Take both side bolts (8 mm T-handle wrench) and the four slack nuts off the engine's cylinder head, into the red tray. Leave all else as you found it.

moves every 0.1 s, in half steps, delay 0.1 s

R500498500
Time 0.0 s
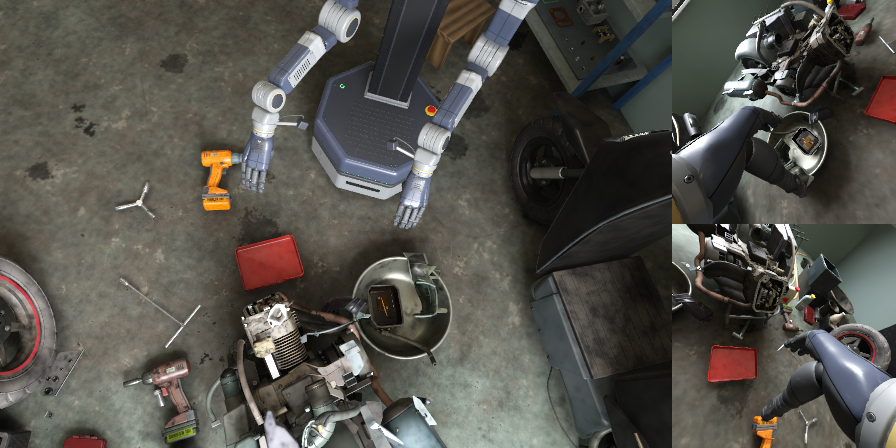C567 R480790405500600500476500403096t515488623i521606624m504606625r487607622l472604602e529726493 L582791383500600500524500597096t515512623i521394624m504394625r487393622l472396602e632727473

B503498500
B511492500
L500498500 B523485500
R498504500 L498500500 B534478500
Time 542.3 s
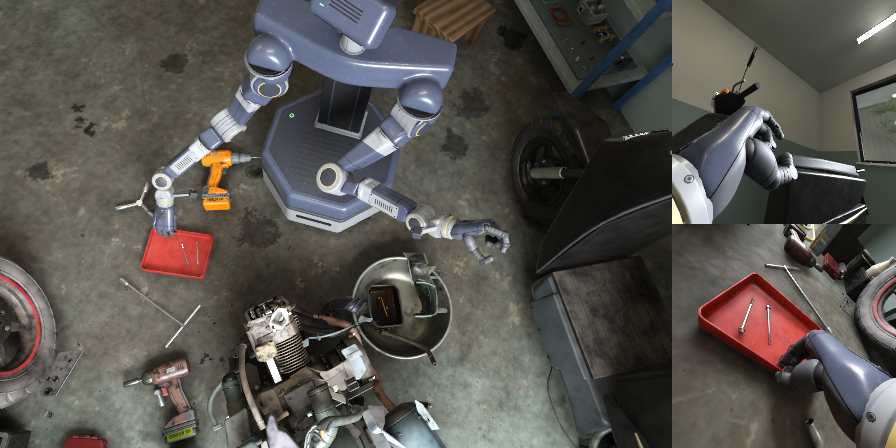C567 R391904400500600500489500401000t515541624i521554625m504554625r487553622l472552609e446816462 L627741329557496418460586468012t518472606i517434608m506457574r490460566l478461560e533797406

R504496500
R508494499
R527494495498496500500
R549494493500492500500
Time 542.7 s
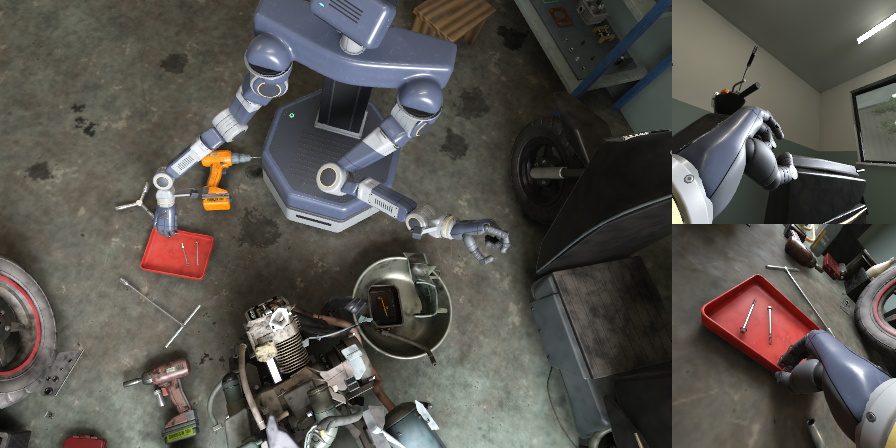C567 R392904399500600500489500401000t515541624i521554625m504554625r488553622l472552609e447817463 L627741329557496418460586468012t518472606i517434608m506457574r490460566l478461560e533797406

R565496491500490500500
R570496490500490500500i499487495e550518518
R572496490500490500500e551516516
R574498490500488500500
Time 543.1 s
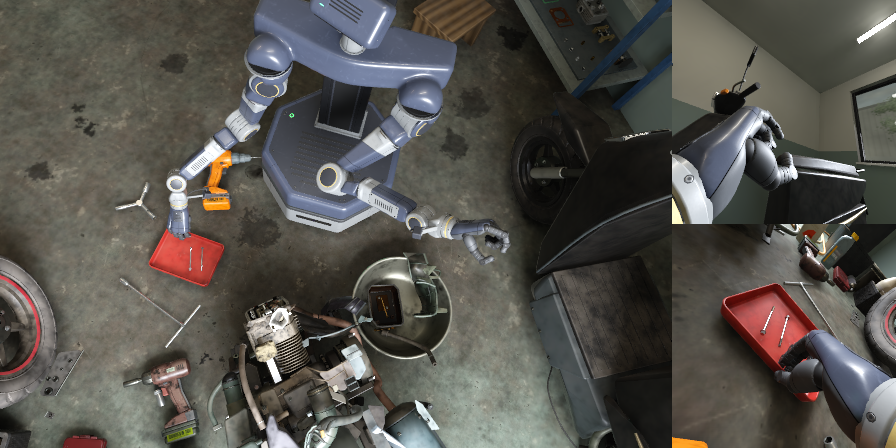C567 R406903397500600500497500400000t516542624i520557626m504553625r488549621l472552609e457821467 L628741329557496418460586468012t518472606i517434608m506457574r490460566l478461560e533797406

R574498490500488500500t500519492i500484494m500498499
R572498490500488500500
R572498490500488500500
R574498490500488500500t498519492m500498499
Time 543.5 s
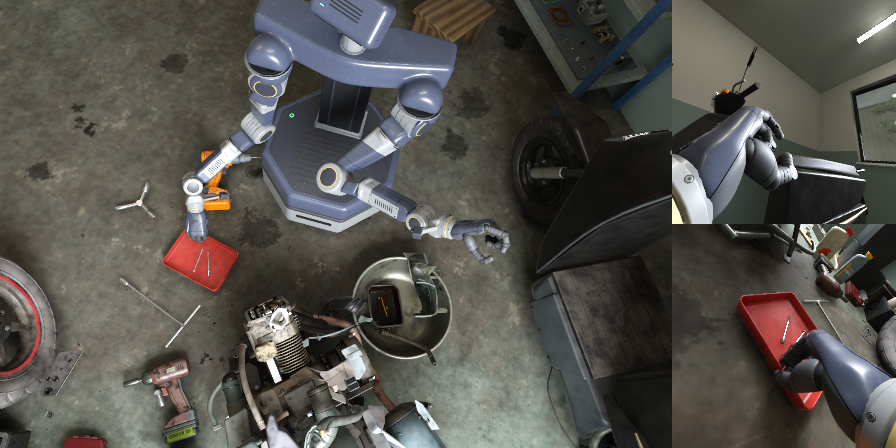C567 R422903395500600500505500400000t518542624i520558626m504551624r488549620l472552609e470824467 L628741329557496418460586468012t518472606i517434608m506457574r490460566l478461560e533797406

R574498490500488500500
R572498490500488500500
R572498490500488500500t496519491
R572498490500488500500
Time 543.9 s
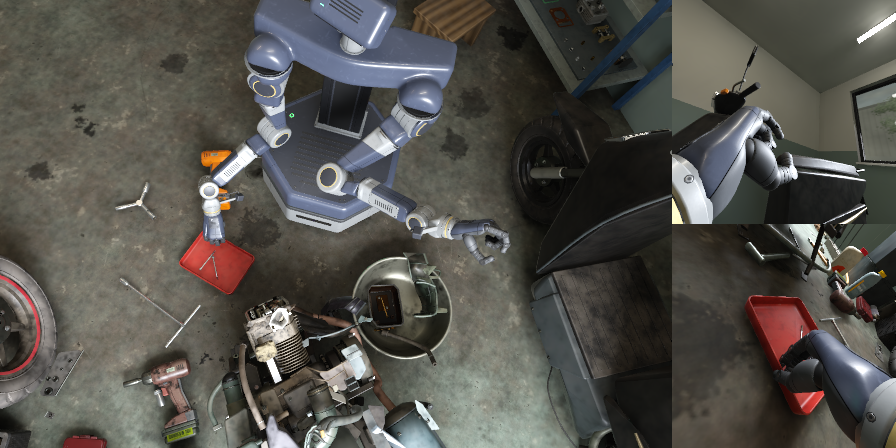C567 R438903393500600500513500401000t519542625i520558627m504550623r488549620l472552609e484825465 L628741329557496418460586468012t518472606i517434608m506457574r490460566l478461560e533797406

R574498490500488498500t494519492i500484494
R574498490500486498500
R572498490500486500500
R570498488502488500500
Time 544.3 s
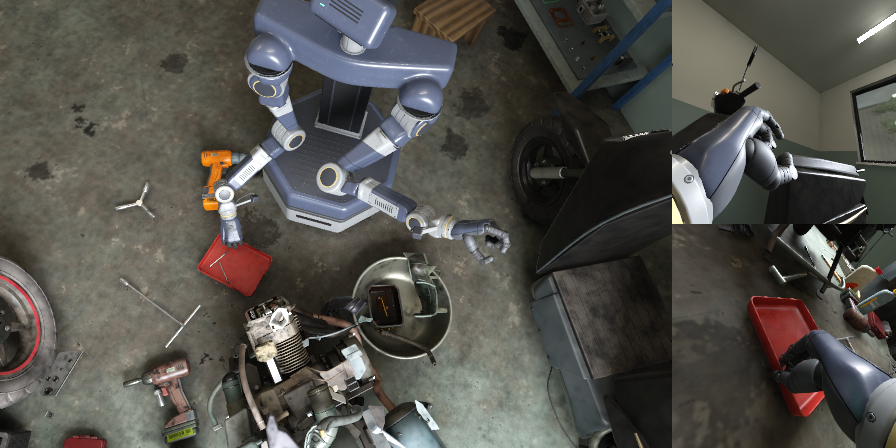C567 R454903391500600499522499403000t519541625i521558627m504550623r488549620l472552609e496824462 L628741329557496418460586468012t518472606i517434608m506457574r490460566l478461560e533797406

R562500489502490500500
R549500493500490500500t493519492i499485494
R535498496
R523498496500496498500
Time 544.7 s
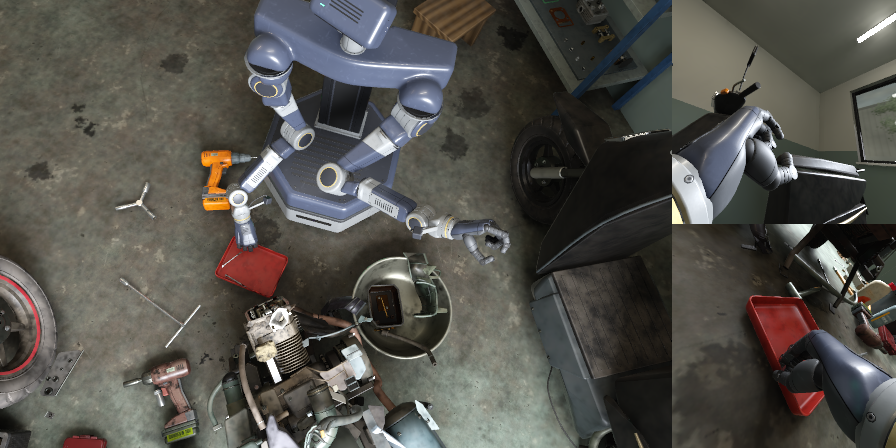C567 R466903389500600500529500404000t519541625i521558626m504550623r488549620l472552609e504822462 L628741329557496418460586468012t518472606i517434608m506457574r490460566l478461560e533797406

R514500498500496498500
R506500499t492519492
hold
hold
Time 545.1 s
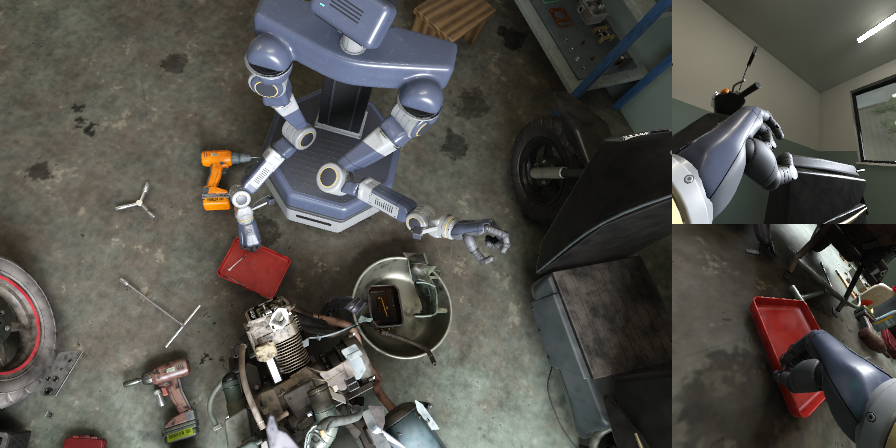C567 R468904388501600500530500405000t519541625i520558626m504550623r488549620l472552609e505821462 L628741329557496418460586468012t518472606i517434608m506457574r490460566l478461560e533797406

Rt491519492
hold
hold
Rt490518492i500484494
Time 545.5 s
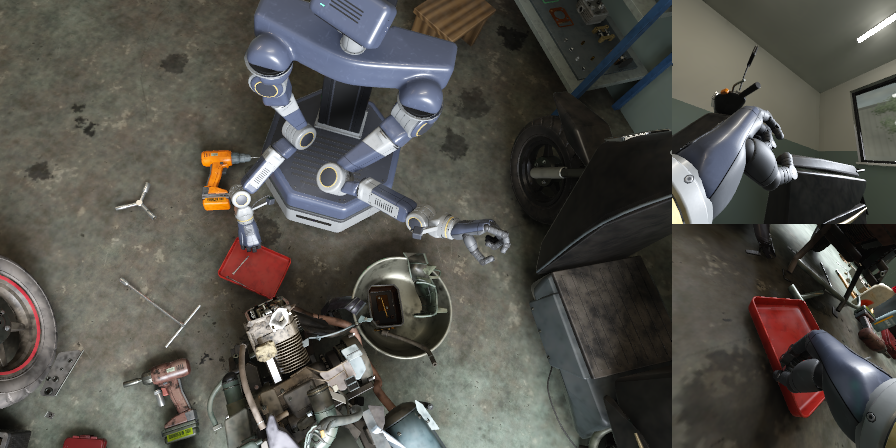C567 R468904388501600500530500405000t518541625i520558626m504550623r488549620l472552609e505821462 L628741329557496418460586468012t518472606i517434608m506457574r490460566l478461560e533797406

hold
hold
R498498504500496500500
R495498508500492500500
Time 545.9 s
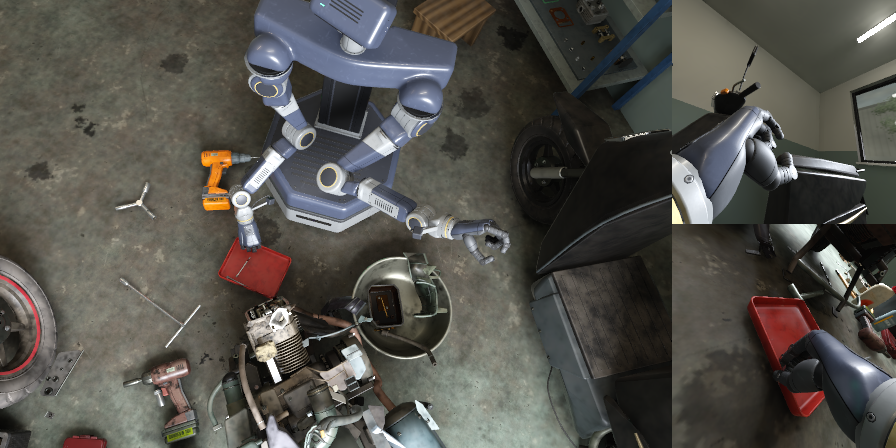C567 R468904388501600500530500405000t518541625i521558627m504550623r488549620l472552609e505821462 L628741329557496418460586468012t518472606i517434608m506457574r490460566l478461560e533797406

R493498511500488500500
R491496513500484500500
R493498511500480500500
R493498505500478500500
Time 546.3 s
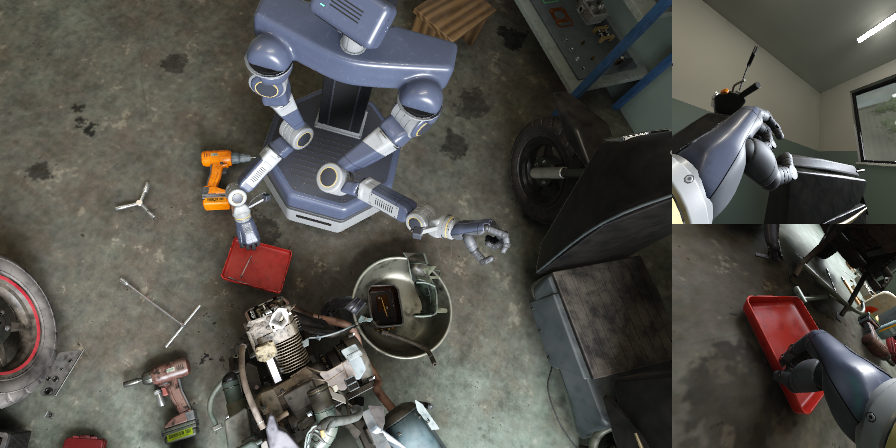C567 R466903391500600500539500408000t518541625i521558626m504550623r488549620l472552609e503822463 L628741329557496418460586468012t518472606i517434608m506457574r490460566l478461560e533797406

R498498502500476500500
R496498502500476500500
R498498500500476500500
R498498502500476500500
